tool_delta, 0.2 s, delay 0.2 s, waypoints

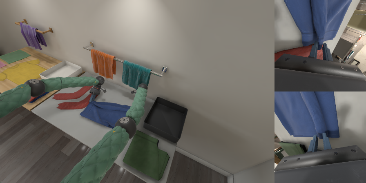R 78 950 735, -18 92 -35, 33 39 86, 18. L -354 963 808, -32 69 -65, -27 -72 -64, 17. Base. Camera 1011, 6 70 71, 100 -9 0

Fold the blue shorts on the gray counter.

R500500497498500500500 L500500500501500500500 B500500500
